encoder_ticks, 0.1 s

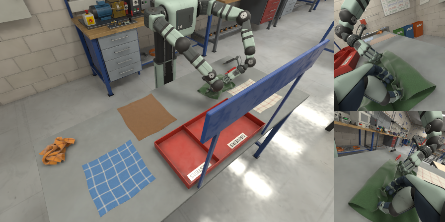R joints 81 1 38 39 8 -72 -90, 474 -30 25, -50 -7 -86, -12 99 -1, 31, tips 13 17 104, 18 61 105, 3 60 105, -11 60 102. L joints 88 26 39 66 10 -57 -95, 451 149 23, -49 -7 -87, -13 99 0, 32, tips 13 -17 104, 17 -62 105, 3 -61 105, -10 -58 102. Torso joints 836. Base. Camera 1059 -794 770, -57 39 -72, 58 82 -1
2964,2061,2477,2493,2136,1233,1021,31,13,17,104,18,61,105,3,60,105,-11,60,102,3044,2349,2494,2793,2158,1397,971,32,13,-17,104,17,-62,105,3,-61,105,-10,-58,102,836,0,0,2048

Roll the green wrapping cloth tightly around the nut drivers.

2964,2061,2477,2493,2136,1232,1021,30,13,18,104,18,61,105,3,61,105,-11,61,102,3044,2349,2494,2793,2158,1397,971,30,13,-18,104,17,-61,105,4,-62,105,-10,-61,102,836,0,0,2048
